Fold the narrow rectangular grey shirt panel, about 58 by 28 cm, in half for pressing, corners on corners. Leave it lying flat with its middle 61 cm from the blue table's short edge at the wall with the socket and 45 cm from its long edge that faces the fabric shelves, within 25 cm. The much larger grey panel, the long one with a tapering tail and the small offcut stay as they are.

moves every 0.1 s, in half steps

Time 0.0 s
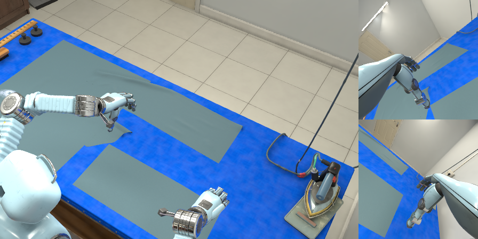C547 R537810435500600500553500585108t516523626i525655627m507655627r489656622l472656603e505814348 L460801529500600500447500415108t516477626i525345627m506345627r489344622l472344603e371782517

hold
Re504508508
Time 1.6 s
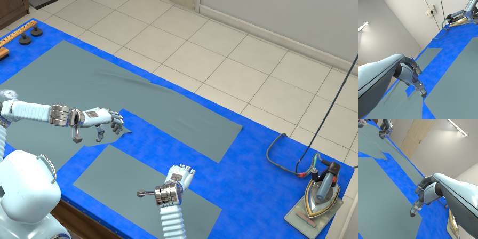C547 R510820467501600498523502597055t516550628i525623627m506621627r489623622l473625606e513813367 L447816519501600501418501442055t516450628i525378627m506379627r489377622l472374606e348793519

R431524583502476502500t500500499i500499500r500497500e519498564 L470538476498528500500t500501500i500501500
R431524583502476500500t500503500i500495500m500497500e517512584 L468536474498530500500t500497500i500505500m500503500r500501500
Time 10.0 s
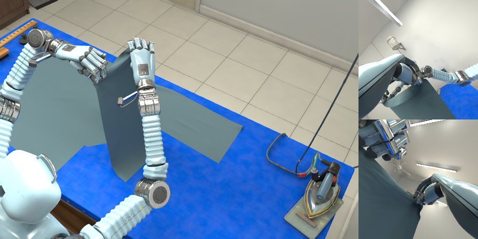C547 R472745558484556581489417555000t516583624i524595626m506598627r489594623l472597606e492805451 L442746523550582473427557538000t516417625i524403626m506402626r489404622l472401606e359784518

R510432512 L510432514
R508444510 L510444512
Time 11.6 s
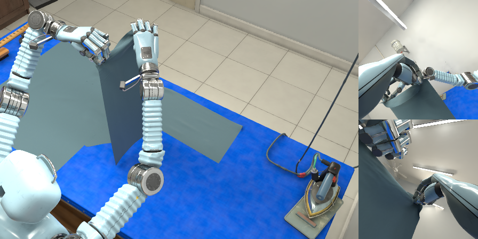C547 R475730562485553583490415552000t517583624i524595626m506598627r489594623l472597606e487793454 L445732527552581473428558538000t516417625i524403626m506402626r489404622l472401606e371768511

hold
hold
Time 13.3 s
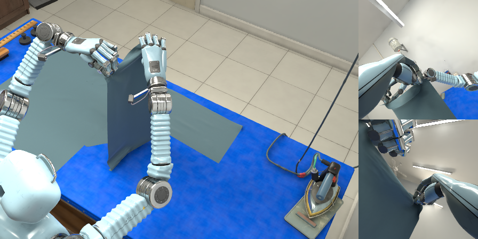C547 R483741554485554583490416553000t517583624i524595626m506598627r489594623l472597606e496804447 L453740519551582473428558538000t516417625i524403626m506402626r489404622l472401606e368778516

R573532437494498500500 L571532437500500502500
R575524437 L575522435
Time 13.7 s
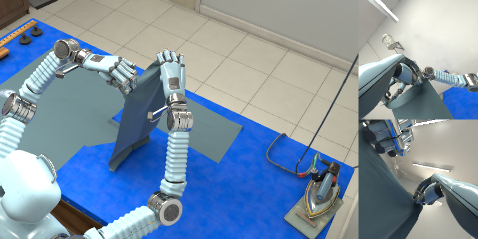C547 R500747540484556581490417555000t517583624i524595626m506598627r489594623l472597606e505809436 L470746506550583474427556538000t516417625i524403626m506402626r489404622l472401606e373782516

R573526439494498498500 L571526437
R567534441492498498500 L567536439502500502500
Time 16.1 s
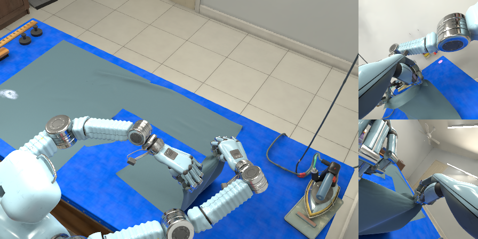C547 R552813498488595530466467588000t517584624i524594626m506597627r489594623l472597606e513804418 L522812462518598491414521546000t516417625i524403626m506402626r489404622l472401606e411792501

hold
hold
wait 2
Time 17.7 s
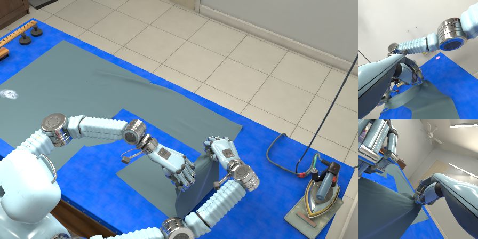C547 R545821504489595530465468588000t517584624i524594626m506597627r489594623l472597606e513816416 L514820469516598492413518546000t516417625i524403626m506402626r489404622l472401606e404797507

R449558547498498500500 L445560551502502506500e450530535
R445560549 L443562553502502506500e446528533
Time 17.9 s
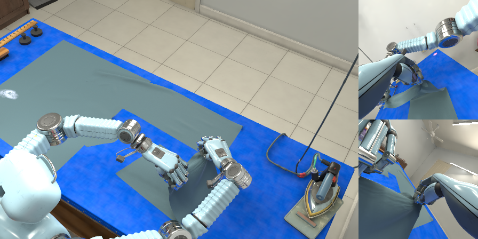C547 R539827509488595529464469588000t517584624i524594626m506597627r489594623l472597606e512822417 L508827474514599492413516547000t516417625i524403626m506402626r489404622l472401606e398800511

R445560549500498500500e490544506 L443560551504502506500
R447562549498498500500e486538512 L445560551504502506500
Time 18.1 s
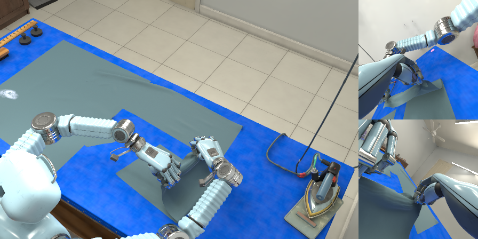C547 R533834515488595528464469588000t517584624i524594626m506597627r489594623l472597606e511827418 L502834480512599494413513547000t516417625i524403626m506402626r489404622l472401606e392804514

R447560549498498498500e482538518 L445560551502500506500
R447560549 L445562551502500508500
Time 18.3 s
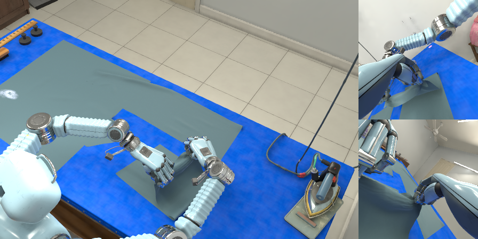C547 R527841520489596527463471588000t517584624i524594626m506597627r489594623l472597606e509831420 L496840486510599495413511548000t516417625i524403626m506402626r489404622l472401606e386807517

R447558551500498500500 L443562553504502508500
R445556551500496500500 L443558553504502506500
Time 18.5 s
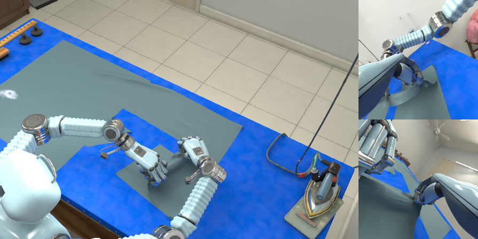C547 R521848526489596527462471588000t517584624i524594626m506597627r489594623l472597606e506835422 L489847492507600496413508548000t516417625i524403626m506402626r489404622l472401606e381811518

R443550551 L441550555502500506500
R445536549498498498500 L443538551502500506500
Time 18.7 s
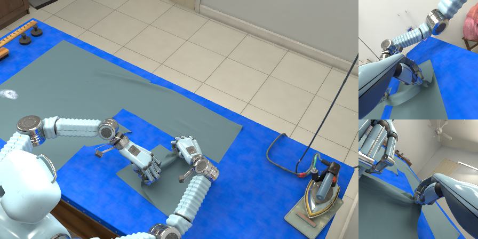C547 R515854532488596526461471587000t517584624i524594626m506597627r489594623l472597606e503838426 L483853498505600497413506548000t516417625i524403626m506402626r489404622l472401606e375815519

R449522545 L447526545502502506500e458504507
R458512537 L458514537502502504500
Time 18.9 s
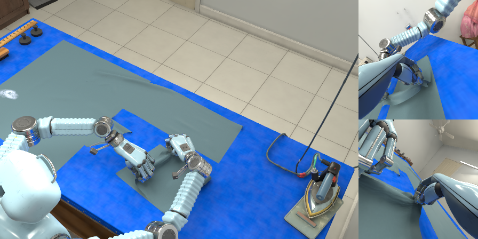C547 R509856537489596525460472587000t517584624i524594626m506597627r489594623l472597606e501839429 L476856503504600498413504549000t516417625i524403626m506402626r489404622l472401606e370816520

R470508526 L470508526502500504500
R488512510 L486516512
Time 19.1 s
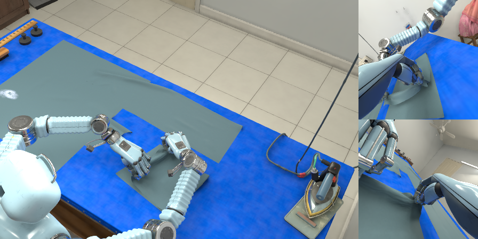C547 R506858540489596525460472587000t517584624i524594626m506597627r489594623l472597606e500840431 L473857506502600498413503549000t516417625i524403626m506402626r489404622l472401606e367816520

R502522498498498500500 L502524498
R510528492490500496500 L510528492
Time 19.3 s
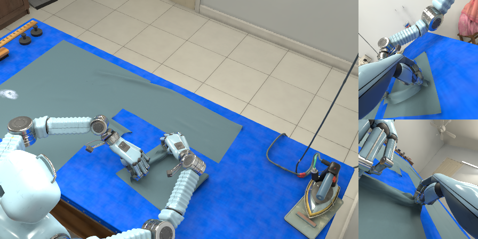C547 R506860540489596524460473587000t517584624i524594626m506597627r489594623l472597606e499840432 L473860506502600498413503549000t516417625i524403626m506402626r489404622l472401606e367817520

R508526494482500492500 L510526492
R498522502476500488500 L500522496
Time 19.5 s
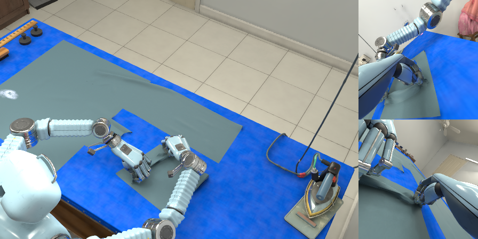C547 R507863539491598518459480589000t517584624i524594626m506597627r489594623l472597606e499839433 L474863506502600499413502549000t516417625i524403626m506402626r489404622l472401606e369819520

R488516512472500486500 L490518504
R480510520474500486500 L482512514
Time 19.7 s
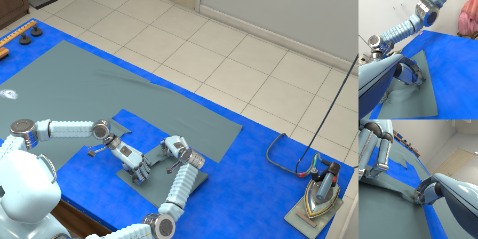C547 R506865539496600508458492591000t517584624i524593626m506598627r489594623l472597606e498835436 L473865506502600499413502549000t516417625i524403626m506402626r489404622l472401606e368820520

R478506522478500488500 L478506518
R478506520486500494500 L478504518
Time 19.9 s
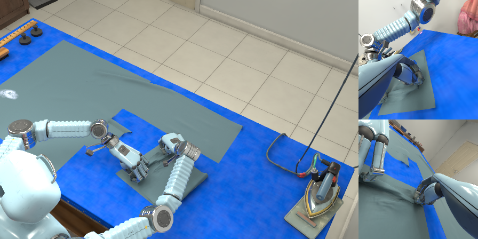C547 R504866541501600499458501591000t516584624i524593625m506598627r489594623l472597606e496830441 L471866508502600499413502549000t516417625i524403626m506402626r489404622l472401606e366821520

R480506516 L482502516
R488504510i500499500 L490502510
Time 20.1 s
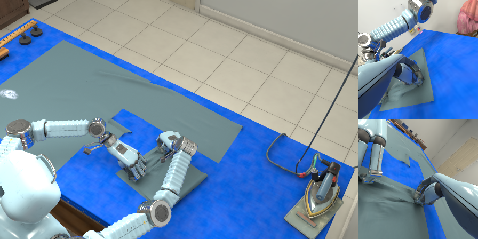C547 R502866543501600496458504591000t516584624i524593625m506598627r489594623l472597606e495829444 L469866510502600499413503549000t516417625i524403626m506402626r489404622l472401606e364821520

hold
hold
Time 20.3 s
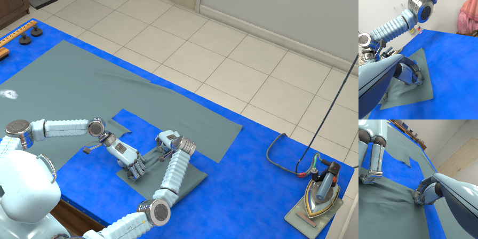C547 R501866544501600496458504591000t516584624i524593625m506598627r489594623l472597606e494829444 L469866510502600499413502549000t516417625i524403626m506402626r489404622l472401606e364821520

hold
hold
R498506500502500500500t501502499i499500500r500501500l500501500 L498504500t501496498
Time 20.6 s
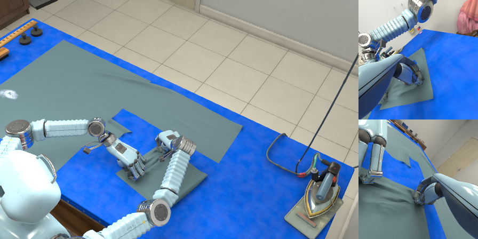C547 R501866544502600497458504591000t516584624i524593625m506598627r489594622l472597606e494829444 L469866510502600499413502549000t516417625i524403626m506402626r489404622l472401606e364821520

R498510502t501498500i500505501m500502499r500506500l500506500 L496506502t500502500i500498500m500497501r500495500l500495500
R498510504t500490502i501511502m500506500r500511500l500510500 L494506504t500509501i501493501m500494501r500491500l500491500
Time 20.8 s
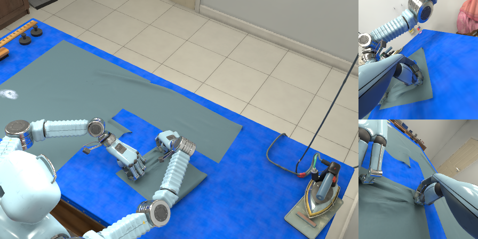C547 R501866544502600497458503591000t516583624i524595625m506600627r489598623l472601606e494829444 L468867510502600499413502549001t516418625i524402626m506400626r489401623l472398607e364822520

R498508506502500502500t500488503i501514502m500510500r500512500l500512500 L494504504502500502500t500512503i501489501m500490501r500488500l501488500
R498506506t500488504i501514502m500509500r500509500l500509500 L494502502t500511504i501490501m500491501
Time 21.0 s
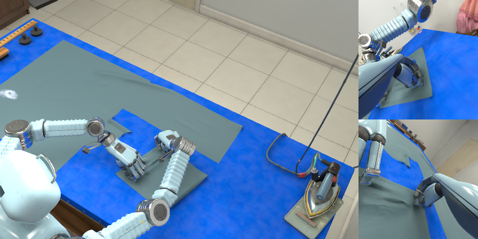C547 R501866545501600498458502591013t516576626i525605627m506606627r489606623l472609606e494829445 L468867511502600499413502549014t516425626i525394627m506394627r489393623l472390607e363821520

R500506504502500500500t500488503i500511501m500509500r500507500l500507500 L494504502t500511503i500491501m500492501r500493500l500493500
R500508502502500500500t501492499i500508501m500504500 L494506504500500502500t501509497i500496500m500496500
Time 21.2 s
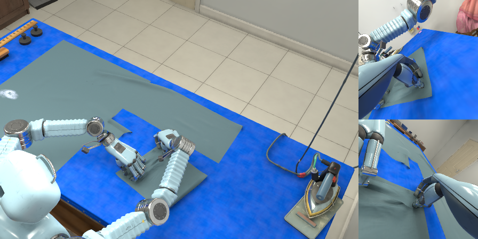C547 R500866546501600499458502591024t517571627i525611627m507611627r489610623l472613606e493829445 L467866511501600500413501549022t516428627i525389628m506389628r489390623l472387607e363821520

R500508502t501497497i500506500m500503500r500505500l500505500 L494506504t501505496i500496500m500496500r500495500l500495500
R498508502t501496497 L494506504t501505498m500498500
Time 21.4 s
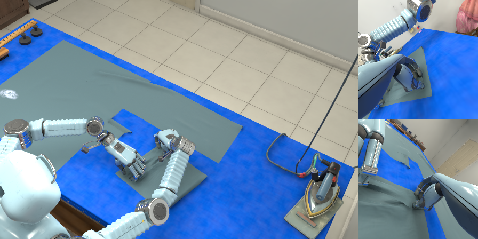C547 R500867546501600499458501591027t517569625i525613627m507612627r489613623l472616607e493829445 L467867511501600500413501549028t517432624i525387627m506387627r489387623l472384607e363821520

R498506506t500495499i500506500m500504500r500504500l500505500 L494504504t499508502i500496500m500497500r500496500l500496499
R498506506t499494503i500506501r500503500 L492504504t499506503i500496500m500496500r500497500
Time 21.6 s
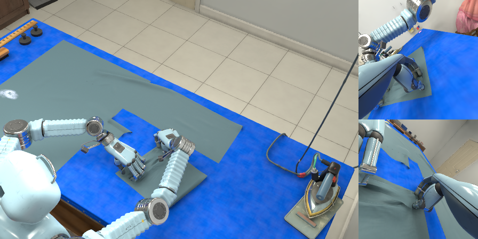C547 R500867547501600499458501591033t517565625i525615626m507614627r489615623l472618607e493829446 L466867511501600500413501549036t517437626i525385627m506385627r489385623l472382606e362821520

R496506506t499495503i500506501m500504500 L492504504t499503502i500496500l500498500
R498506504t499495500i500506501m500505501r500504500l501503500 L492506504t499506499i500496500m500496500r500496500l500496500
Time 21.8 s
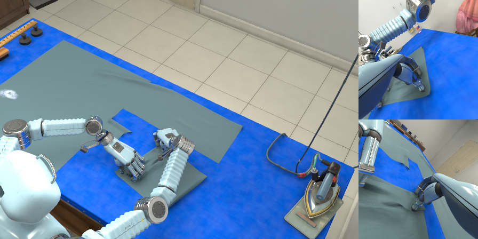C547 R500866547501600499458501591038t516563628i525619627m507617627r489616623l472620607e492828447 L465867512501600500413501549038t516438628i525383627m506383627r489383623l472380606e361821520

R500508504t500500497i500497500m500499500r500499500l501499500 L494506506t500498497i500502500m500502500r500501500l500501500
R498506504t500494498i500503500m500504500r500505500l500505500 L494504506t500505498i500496500m500496500r500495500l500496500e496494502
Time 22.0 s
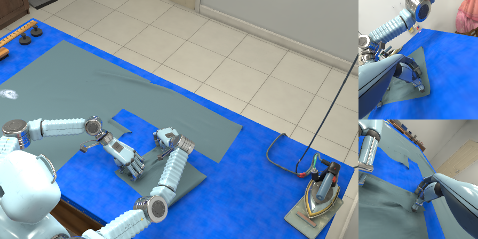C547 R500866548501600499458501591038t516563627i525618627m507617627r489617623l473620607e492828447 L465867512501600500413501549038t516437627i525382627m506383627r489383623l472380606e361821520

R498506506t500491499i500506500m500507500r500507500l500507500 L494504506t500508499i500493501m500494500r500493500l500493500
R498506506i500508500m500508500 L494504504t500512500i499492501m500492500
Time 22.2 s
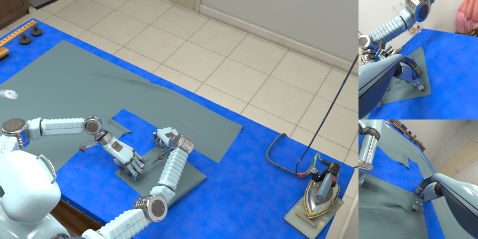C547 R499867548501600499458501591044t517561627i525620627m507622627r489623623l472626607e492828448 L464867513501600500413501549044t516439627i525378627m506378627r489377623l472374606e360820520

Rt499488499i500508500m500506500 L494504504t500512499m500494500
R498506504t499489499 Lt500510499i500496500m500499500
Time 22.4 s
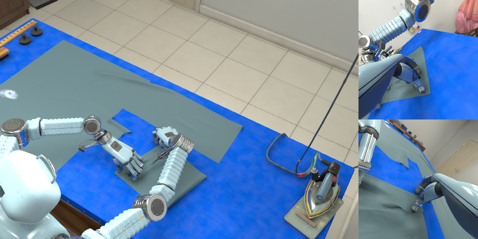C547 R499867549501600499458501591051t516558627i525626627m507625627r489624623l473627607e491827448 L463867513501600499413501549052t517443627i525375627m506374627r489375623l472373606e360820520

Rt499490499i500503501 Lt499509499
R500506498t500491499 Lt499509499
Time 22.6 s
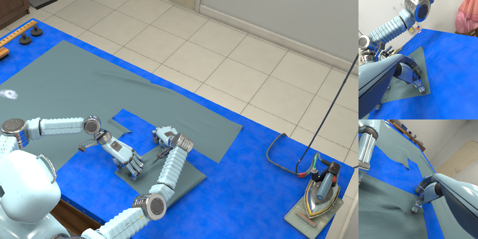C547 R499866549501600499458501591056t516554628i525627627m507626627r489625623l473627607e491827449 L464867513501600499413501549054t517445628i525374627m506375627r489375623l472373606e360820520

Rt500492499m500499501 Lt499508499m500501500
Ri501499500m500498500 Li500500501
